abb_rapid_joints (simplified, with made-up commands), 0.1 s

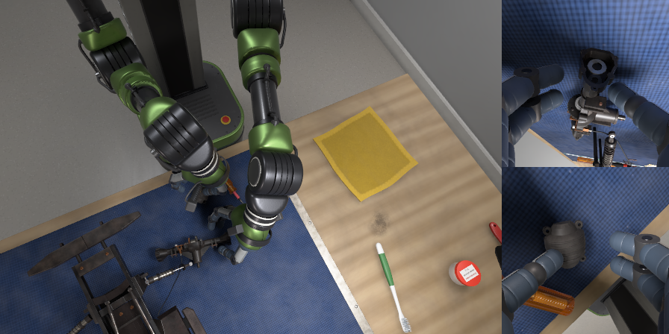R joints -8 30 94 15 -103 142, 622 -145 44, -12 -23 -96, -61 -75 26, 38, tips 0 -27 145, 12 28 147, -12 28 147. L joints -21 56 38 19 -55 -162, 744 -139 30, -19 -47 -86, 98 -17 -12, 36, tips 0 28 145, 12 -26 147, -12 -26 147. Torso joints 546. Camera 847 -165 722, -30 21 -93, 44 90 6
T_ROB_R: MoveAbsJ [-8.3,30.3,93.6,15.1,-102.8,142.1], v10, fine, tool0;
T_ROB_R: g_MoveTo 38.2;
T_ROB_R: Set_thumb [0.0,-27.3,144.9];
T_ROB_R: Set_index [11.5,27.9,146.6];
T_ROB_R: Set_middle [-11.5,28.2,146.7];
T_ROB_L: MoveAbsJ [-20.9,56.2,37.6,19.1,-54.9,-162.0], v10, fine, tool0;
T_ROB_L: g_MoveTo 36.2;
T_ROB_L: Set_thumb [0.0,27.5,145.1];
T_ROB_L: Set_index [11.5,-25.7,146.6];
T_ROB_L: Set_middle [-11.5,-25.7,146.7];
Set_torso [545.7];

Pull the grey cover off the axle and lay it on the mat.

T_ROB_R: MoveAbsJ [-10.4,33.4,88.8,10.2,-105.7,142.2], v200, fine, tool0;
T_ROB_R: g_MoveTo 39.6;
T_ROB_R: Set_thumb [0.0,-29.1,145.9];
T_ROB_R: Set_index [11.5,27.8,146.7];
T_ROB_L: g_MoveTo 36.4;
T_ROB_L: Set_thumb [0.0,27.9,145.0];
T_ROB_L: Set_index [11.5,-25.8,146.5];
T_ROB_L: Set_middle [-11.5,-26.1,146.8];
